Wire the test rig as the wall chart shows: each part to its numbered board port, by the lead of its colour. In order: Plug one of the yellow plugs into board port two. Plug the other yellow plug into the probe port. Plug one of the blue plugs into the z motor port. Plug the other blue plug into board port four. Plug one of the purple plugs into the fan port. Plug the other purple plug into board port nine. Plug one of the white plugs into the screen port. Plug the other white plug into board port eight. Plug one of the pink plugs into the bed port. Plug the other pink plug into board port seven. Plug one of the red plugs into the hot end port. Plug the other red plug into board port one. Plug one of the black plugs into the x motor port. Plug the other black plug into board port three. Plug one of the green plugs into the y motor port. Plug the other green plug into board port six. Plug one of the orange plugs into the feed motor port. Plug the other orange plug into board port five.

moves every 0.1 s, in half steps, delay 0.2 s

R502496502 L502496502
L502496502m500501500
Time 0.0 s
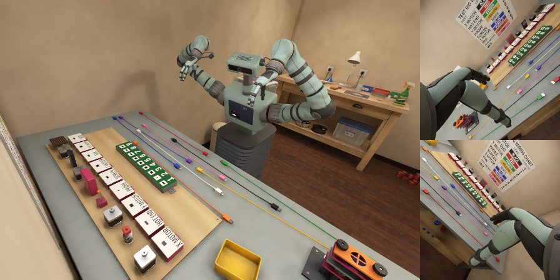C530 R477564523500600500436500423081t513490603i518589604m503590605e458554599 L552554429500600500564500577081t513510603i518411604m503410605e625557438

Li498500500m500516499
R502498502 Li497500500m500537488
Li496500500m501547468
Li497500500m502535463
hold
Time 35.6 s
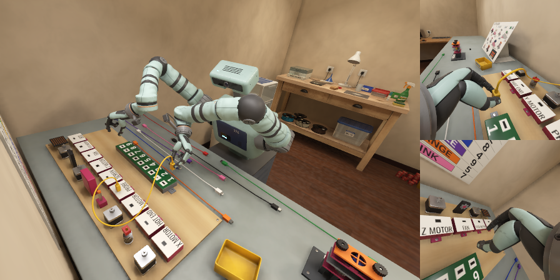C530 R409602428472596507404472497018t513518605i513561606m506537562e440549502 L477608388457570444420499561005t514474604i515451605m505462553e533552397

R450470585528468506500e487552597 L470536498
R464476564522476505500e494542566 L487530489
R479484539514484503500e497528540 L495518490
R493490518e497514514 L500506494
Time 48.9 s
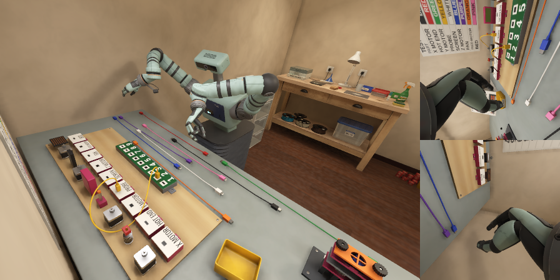C530 R393595510447571547433500425018t513518605i513561606m506537562e418548579 L501595414553571453567500575017t513481605i513440606m506463562e566543450

hold
R485516509t500497499i500503499 L487516507t500504500i500497500
R467538510498500502500t500491499i500509499 L471542508t500509500i500491500
R447562512i500509500 L451566513498500502500t500510500i500491500
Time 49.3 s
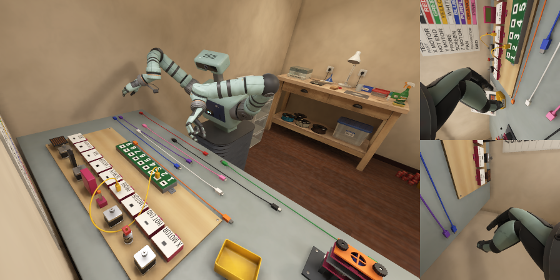C530 R392596511447571547433500425019t513517605i513561606m506537562e417549580 L500596415553571453567500575018t513482605i513439606m506463562e565543450

R435580518498498502500 L437582518496498504500
R428586521498498504500 L435588520
R432584524496498504500 L439586520498500502500
R443576520 L451578517
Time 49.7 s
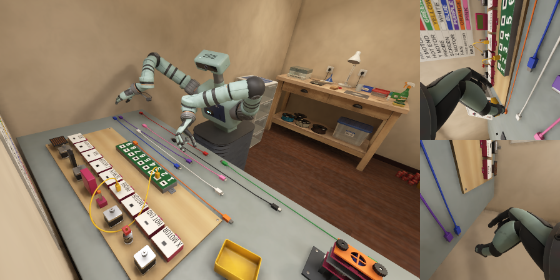C530 R378613514446570546434498425031t513509604i513570606m506537562e411558583 L487614417553570452565502576032t513491605i513430606m505463562e547549448

R455566515 L465564512
R473546508 L482540507500500502500
R488524505 L494518502
R498506504 L500504500
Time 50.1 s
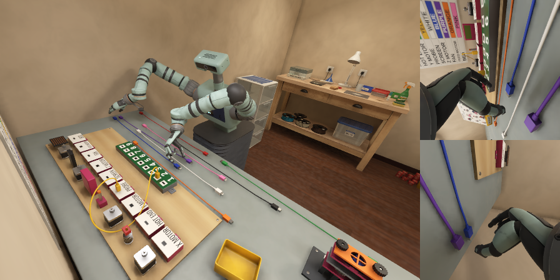C530 R367628517445571545434497425032t513509604i513570606m506537562e408566584 L478628420553570452565503576033t513492605i513430606m505463562e534557448

R502498502
hold
hold
hold
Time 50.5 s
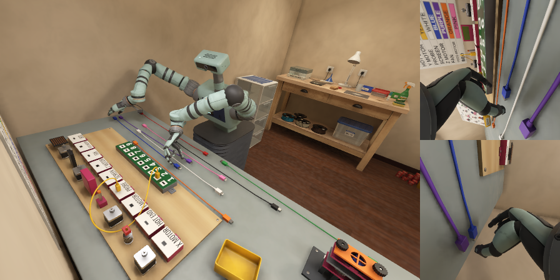C530 R366630517445571544434496425032t513509604i513570606m506537562e407567584 L478629420552570452565503576033t513492605i513430606m505463562e533557448

R506508498500498500500t500507501i500495500 L502510500500502502500t500496500i500505500
R510522497500496500500t500512501i500489500 L500522500t500491500i500510500
R510524499t500513500i500488500 L500526500500502500500t500490500i500511500
R506520498500498500500t499511500i500487500 L502522500500502500500t500489499i500513499
R504516500t501511500i500488500 L502514500t500489500i500512500
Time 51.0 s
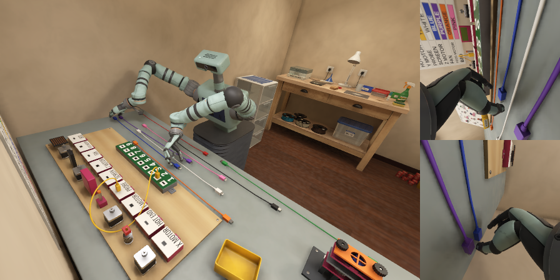C530 R367634516444571543436496423017t511519605i513561606m506537562e407568583 L477634420551571451566504575021t513485605i513439606m505463562e532560447

R502508502t502502500i500494499 L502506500t500488500i500506500
R502500502t502509497i502489496m500500498 L502500502t500496500i500505500
Rt502513496i502487495m500500497
Rt502513496 Lt500495498i501509498
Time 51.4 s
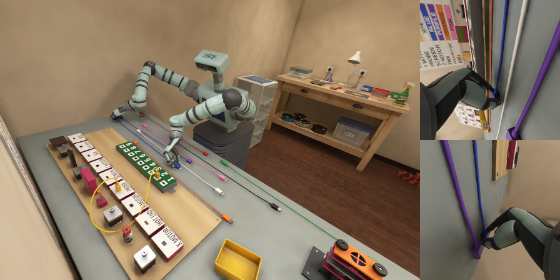C530 R368636516444571543436497423004t512527604i513551605m506537561e406569582 L477636420551571451567504574006t513475605i513448606m506463562e531561446

Rm500500497 Lt501488496i502513495m500500497
R502492500 L502494500t502484495i503516494e500510494
R504486498i502488496m500500497 L500488502i503514494
R506470496t502513496 L498470504t502484495i503515495m500500497
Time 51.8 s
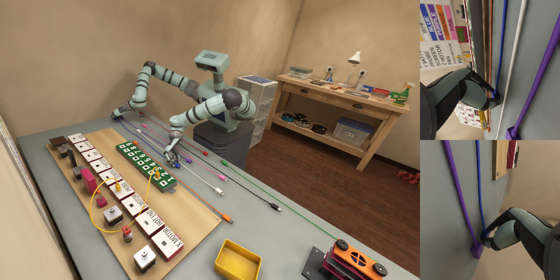C530 R368636516444571543436497423004t512527604i513551605m506537558e406569582 L477636420551571451567504574005t513474604i514451605m506463559e531562446

R510454495498500500500i502487496m500500497 L498454506500500502500i502515494
R517448489492506499500 L501450508499494510500m500500497
R523452482482514499500i502487495m500500498 L504452506499486520500
R528458474470522498500 L508460505500478530500m500500498
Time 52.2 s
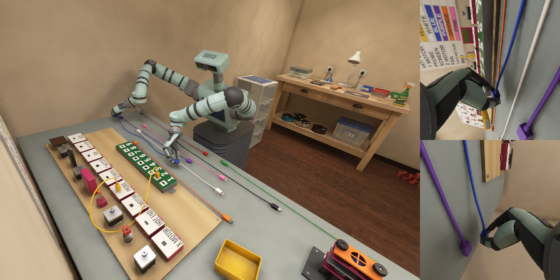C530 R370628515445572542435495424004t512527604i513551605m506537555e408566583 L476628421549572452565506576004t512474604i514451606m506463557e534557447

R534466468460528497500m500501498 L514466503499472538500
R536468464456530497500 L516470503499470542500m500500498
R538468464456530497500 L518470503499470544500
R538468466456532497500 L518470505499470544500
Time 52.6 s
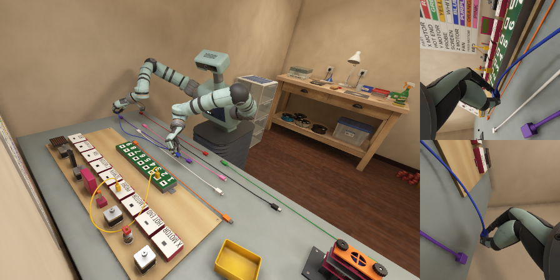C530 R377621508455584530421478443004t512527604i513550605m506538553e409564579 L478621422536584459545522586004t512474605i514451605m506463555e539554447

R538470466456532497500e510484465 L516470505497468544500m500499499
R536470468456532497500e515478463 L516470505499468544500
R536470468456530497500e517478463 L518472505499470544500e520492499
R538470466456530497500e519476461 L518470505499468544500
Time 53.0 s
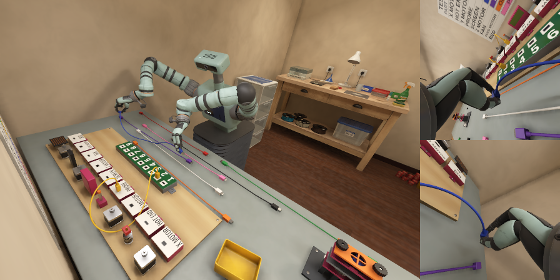C530 R385616500463592510410466474004t512527604i513550605m506538553e411560573 L481615423515592464513534593005t512474605i514451605m506462553e545553445

R538472468456532497500t501514495e519480461 L518472507499468544500
R538470466456530497500e517486461 L516472507499470544500
R538472466456530495500e519486461 L516474505499470542500
R538472468456532495500 L516472507499468544500e512492503
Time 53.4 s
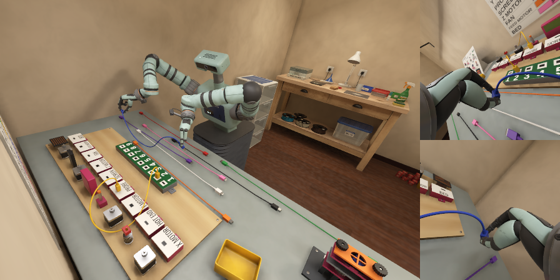C530 R393610491465593487406466508004t512527604i513551605m506538553e415555566 L483610424491593464479534592005t512474605i514451605m506462553e551552445

R540472469456532497500e519490459 L518474507499468544500t503484495e512490505
R540472467456530497500e523488459 L515474509499468542500e512498499
R538472466456530497500 L515474509499468544500
R538474466456530497500 L516474507499470544500
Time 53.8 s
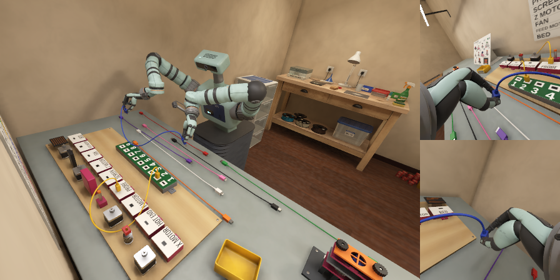C530 R402604483462586465411477540004t512528604i513551605m506538553e420551558 L486604426470586458448522582005t513474605i514451605m506462553e555550445

R536476468456530497500e519500461 L514474507497472542500
R530480476464524498500e522494467 L512480507498476534500e504494504
R523484484476516498500 L508486507501482522500
R513490493488508499500 L504490504501490512500
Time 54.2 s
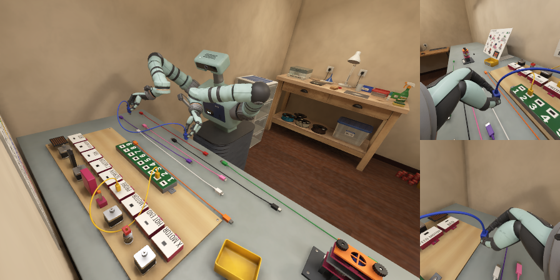C530 R409599475455573449422496563004t512528604i513551605m506538553e425550551 L488599426455573449428504569005t513474605i514451605m506462553e558549445

hold
hold
R500498504500500500500
hold
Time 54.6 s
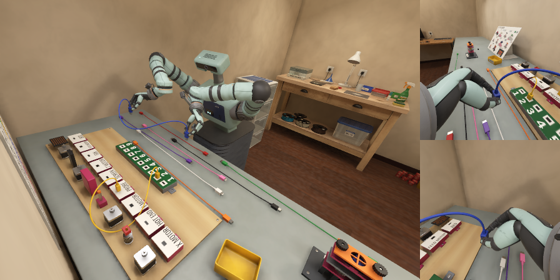C530 R411598474453571447424500565004t512528604i513551605m506538553e426550549 L488598427453571447424499565005t513474605i514451605m506462553e558549446

hold
L500496504
L500496506
hold
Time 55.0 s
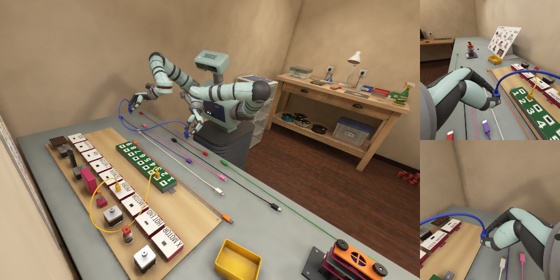C530 R411598474453571447424500566004t512528604i513551605m506538553e426550549 L488598427453571447424500566005t513474605i514451605m506462553e558549446

hold
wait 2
B503502500
B511507500
R500498500 L500500498 B523515501
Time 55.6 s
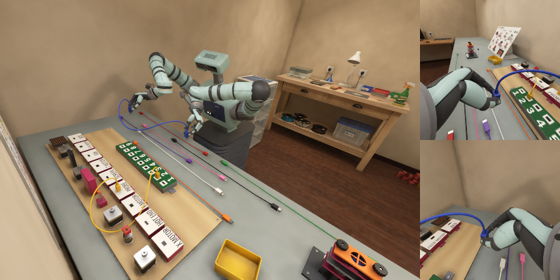C530 R411598474453571447424500566004t512528604i513551605m506538553e426550549 L488598427453571447425500566005t513474605i514451605m506462553e558549445

B534523501
B543528501
L505502492500500500500 B548531501
B549532502
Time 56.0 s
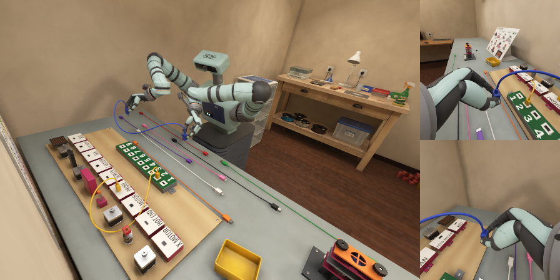C530 R409598461454571447424500565004t512528604i513551605m506538553e424550532 L486598414454571447424500565005t513474605i514451605m506462553e555550428

L503492508 B546530501
B541527501
B533522501
B522514501
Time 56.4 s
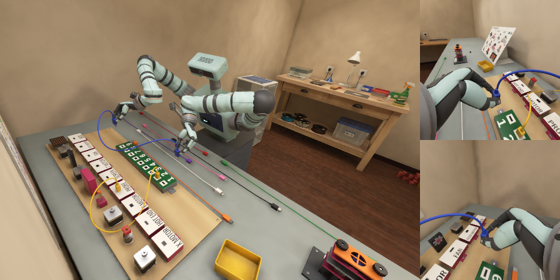C530 R406598434454571447424499565004t512528604i513551605m506538553e420550508 L484599387454571447424500565005t513474605i514451605m506462553e553549405

B510506501
Lt504484495i502514495
hold
hold
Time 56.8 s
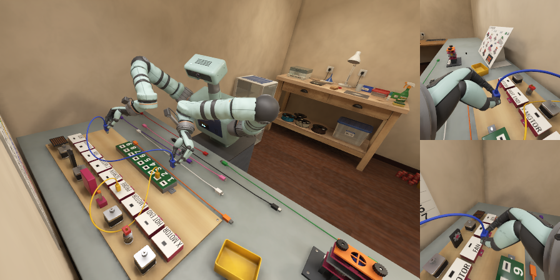C530 R405598424454571447424499565004t512528604i513551605m506538553e419549501 L483599378454571446424500565005t513474605i514451605m506462553e552549398

hold
R498502494 Lt500486495
hold
Lt500487496i502514495
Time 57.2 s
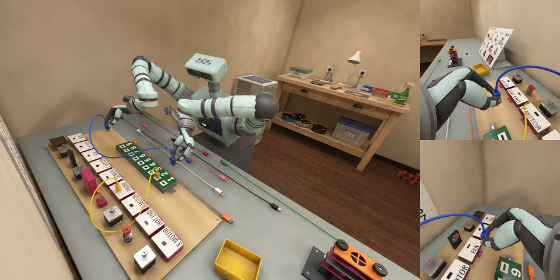C530 R405598425454571446424500565004t512528604i513551605m506538553e419550500 L483598378454571446424500565005t516474605i513451606m506462553e552549398

hold
Lt500486495
Li503515494
hold
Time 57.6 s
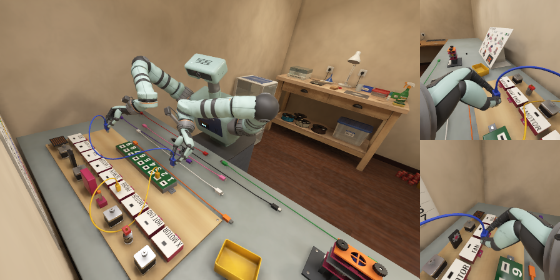C530 R405598425454571446424500565004t512528604i513551605m506538553e419550500 L483598379454571446424500565005t515474604i513451606m506462553e552549398

R503504486 L506498496
R506514466498502502500 L515498491t501485495
R508526440498506502500e531526430 L525502480
R509536418498508502500e544538413 L532506470
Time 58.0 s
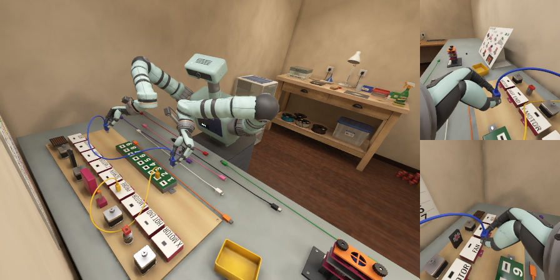C530 R405599423454571446424500565004t512528604i513551605m506538553e421551496 L483598378454571446424500565005t514474604i514451606m506462553e554549397

R507544418498506502500 L536506466
R501548432498504502500 L534504470
R493544453 L523500482
R488540475496500502500 L513498493
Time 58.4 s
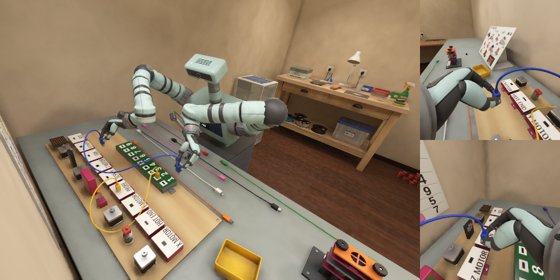C530 R406610404450570449428499569004t512528604i513551605m506538553e430561479 L491600370454571446424500565005t514474604i515451606m506462553e563553395

R489528489e505526482 L504496498
R492514495e511508489 L502496502
Re507506492
L502498502
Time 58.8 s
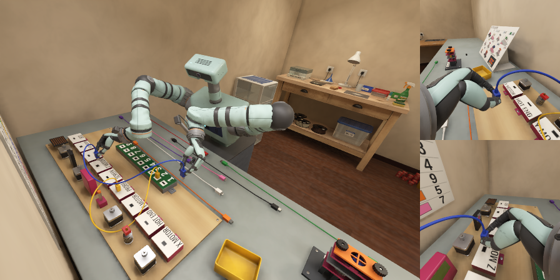C530 R404617400449569448428500570004t512528604i513551605m506538553e432566475 L493600369454571446424500565005t514474604i515451606m506462553e565553395

hold
hold
hold
R500502504 L500496504
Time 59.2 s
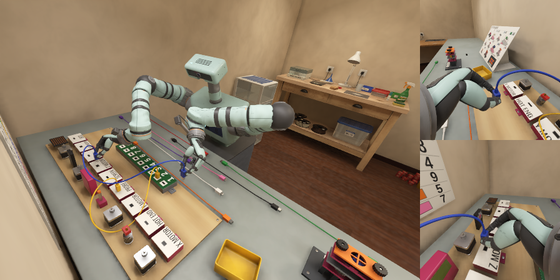C530 R404617400449568448428500569004t512528604i513551605m506538553e432566475 L493601369454571446424500565005t514474604i515451606m506462553e565553395

R498508504
R496514502500500498500
R496516502
R498514504
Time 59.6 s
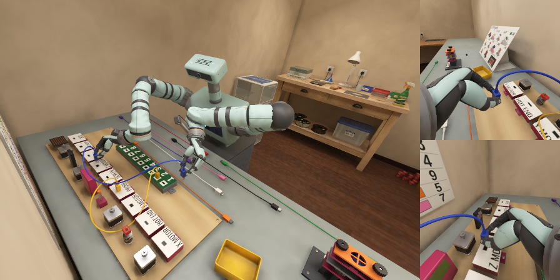C530 R403620399450569448428500570004t512528604i513551605m506538553e431567475 L493601369454571446424500565005t514474604i515451606m506462553e565553395

R500510504
R500508504
R500508502500498502500
R500506502
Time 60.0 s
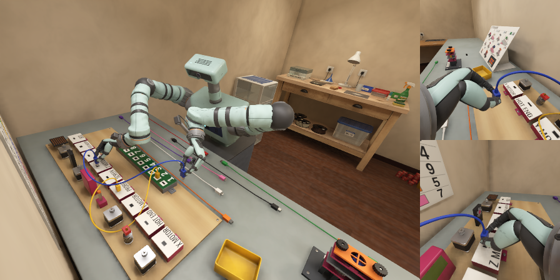C530 R403623400450569448428500569004t512528604i513551605m506538553e431569474 L493601369454571446424500565005t514474604i515451606m506462553e565553395

R498504504
hold
hold
R500500502
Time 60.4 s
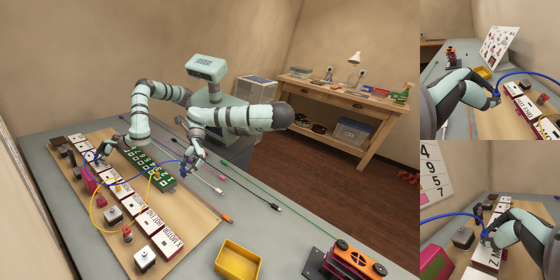C530 R403623399450568447427500569004t512527604i513551605m506538553e431569474 L493601369454571446424500565005t514474604i515451606m506462553e565553395

hold
R500500502502498498500t502518493i503484494
R500498502513498489500t503528487i505475488
R498496502522500477500t504532483i506470484
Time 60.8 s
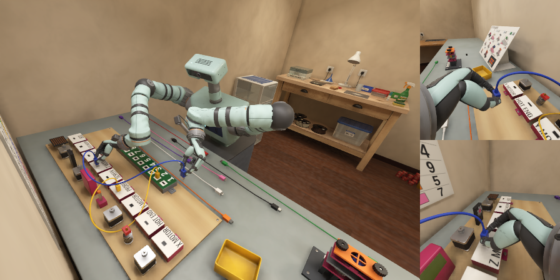C530 R403624399451570448427499568004t513528604i513551605m506538553e431569474 L493601369454571446424500565005t514474604i515451606m506462553e565553395

R498496500526500474500t504532483i506469483
R498496500528500474500
R498496502528500474500i506469482
R498500502526498476500
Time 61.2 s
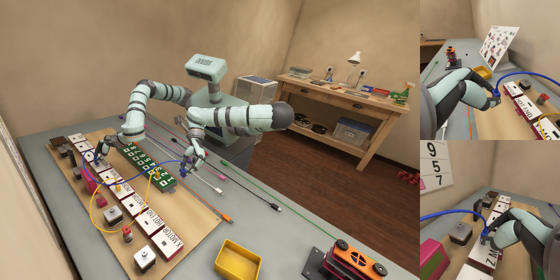C530 R403623399464585462427499568003t513529604i513551605m506538553e433571472 L493601369454571446424500565005t514474604i515451606m506462553e565553395

R498510502515498485500
R500522502
R500526504
R500532504
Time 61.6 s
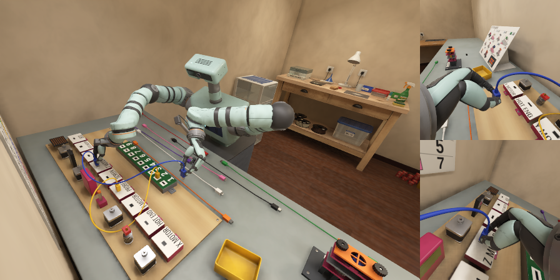C530 R403625399474593473427499568002t514529603i514551605m506538553e437574469 L493600369454571446424500565005t514474604i515451606m506462553e565553395

R498520502
hold
R498502504
R498496504
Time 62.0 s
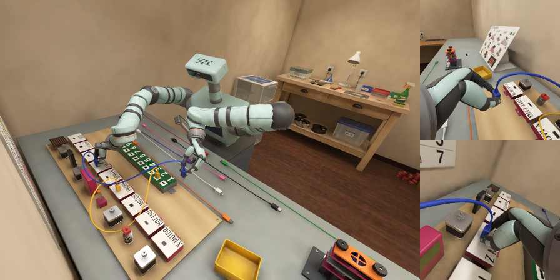C530 R403628399474593473427499568003t514529603i514551605m506538553e436576469 L493601369454571446424500565005t514474604i515451606m506462553e565553395

R500496504
R500496504
hold
hold
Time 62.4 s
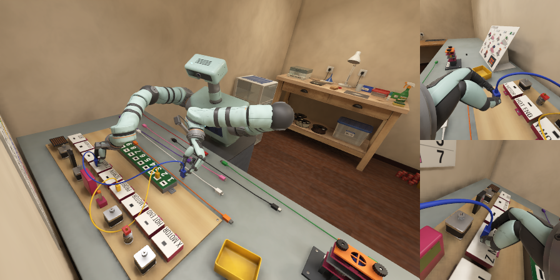C530 R403628399474593473427499568003t513529603i513551605m506538553e436575469 L493601369454571446424500565005t514474604i515451606m506462553e565553395

Rt502524489i505475488
Rt500509497i501491497
Rt500499500i500501500
Rt500499500i500501500
Rt500499500i500502500
Rt500499500i500502500
Rt501497500i501503500
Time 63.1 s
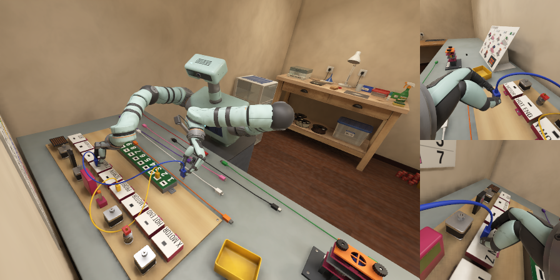C530 R403627399474593473427499568007t512526604i513554605m506538553e436575469 L493601369454571446424500565005t514474604i515451606m506462553e565553395

hold
Rt500497500i500501500
Rm500499504
Ri499500500m500498506
Rm500499506
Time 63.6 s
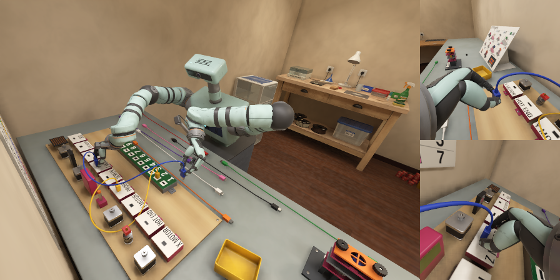C530 R403627399474593473427499568011t513523604i513556605m506538554e436575469 L493601369454571446424500565005t514474604i515451606m506462553e565553395

R500494504m500500503
R498482502502498496500m500500502
R498470500504496494500m499500502
R498464500506496494500 Li502516493
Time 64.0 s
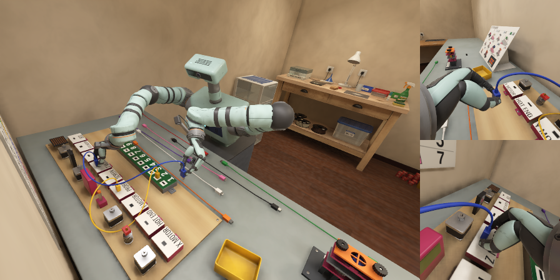C530 R403626399475593474426499567011t513523604i513556605m506536559e437575468 L493601369454571446424500565005t514474604i515451606m506462553e565553395

R498464500506496494500m500500502
R500476502502498496500
R502492504500500498500t500500501
R500498506
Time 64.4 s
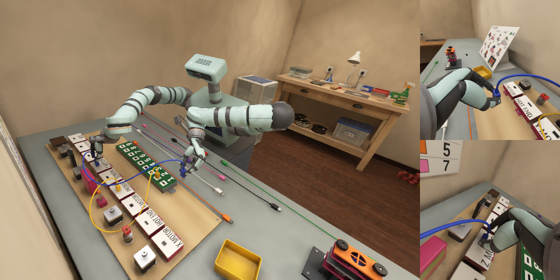C530 R402620398480595477424500565011t513523604i513556605m505536562e440574467 L493601369454571446424500565005t514474604i516451606m506462553e565553395

hold
hold
hold
hold
R499498508 Lt503485496
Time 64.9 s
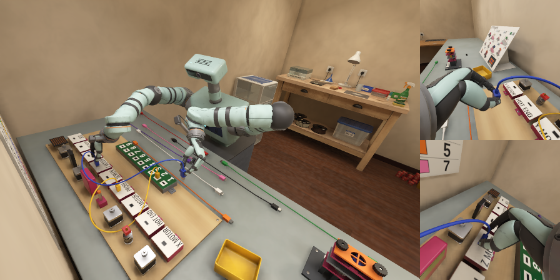C530 R402620398480595477425500566011t513523605i513556605m506536562e440574467 L493601369454571446424500565005t513474604i516451606m506462553e565553395

hold
hold
hold
Rt500506500i500495500
R504498506 Lt504484495
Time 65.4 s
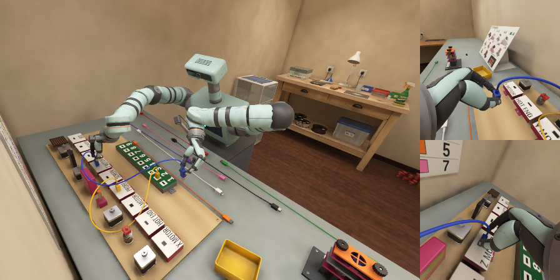C530 R402620398480595477425500566011t513523605i513556605m506536562e440574467 L493601369454571446424500565005t514475605i516452605m506462553e565553395

Rt500506500i501495500
R504500506t500504499i501496499
R502508506t501512496i502488496m500500499
R500518504t500504499i500497499m500501500
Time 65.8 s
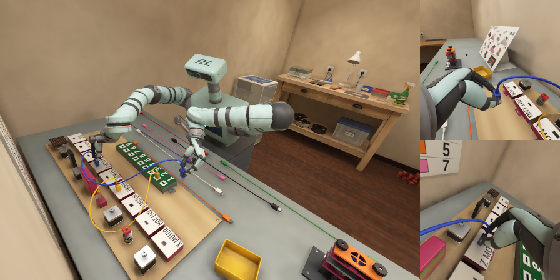C530 R403620398480595477425500566002t513528605i513551605m506536562e440574467 L493601369454571446424500565005t515475605i516452605m506462553e565553395

R500522504t501509497i501492497m500500499
R500528504t500509497i501491497m500500498
R498530502t500510497i501490497m500500497
R498520502t500511496i502489496
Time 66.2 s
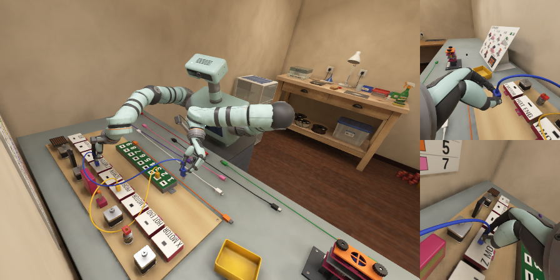C530 R403622399479595476425500566000t514533603i514548604m506536561e439575467 L494600369454570446424500565005t515475605i516452605m506462553e565553395

R500510502t500512496i502488496m500500497
R500500502
R500498502t500514494i502486494m500500498
Rt501515494i503484493m500500498
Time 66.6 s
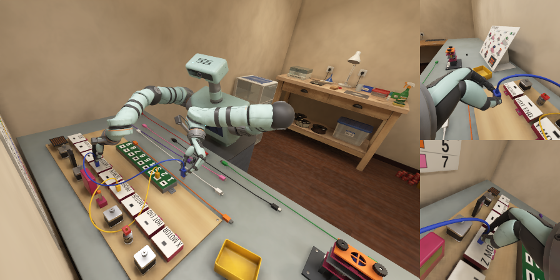C530 R403622399479595477425500566000t514533604i514548605m506537558e439575467 L493601369454571446424500565005t515475605i516452605m506462553e564554395

Rt501514494i503485494m500500498
Rt500512496i499488495m500500498
Rt500507498i495495498m500500498
R499498508t501505499i497497499m500501498
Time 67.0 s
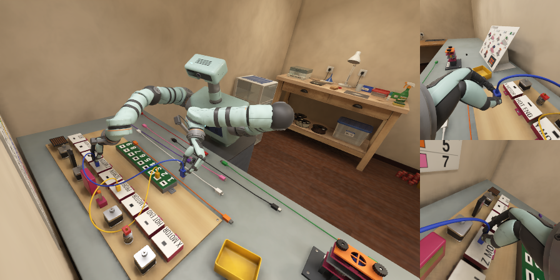C530 R403622398480595477425500566000t513535603i519543604m506537555e439575467 L493601369454571446424500565005t515475605i516452605m506462553e565553395

R501496508t502504499i499498499
R503494508t502503499i499500500m500501500
R503492508t502502499i500501500m500500501
R503490508t501501500i500501501m500499503
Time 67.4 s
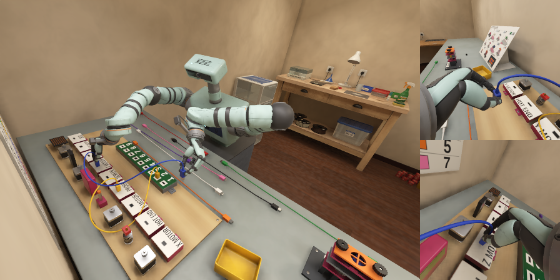C530 R402622398480595477425500566000t512534604i514543604m506538553e440575467 L493601369454571446424500565005t515475605i516452605m506462553e565553395

R503488508i500501500m500499503
R503490508t500499500i500501500m500499503 Lt504484495
Rm500500503
hold
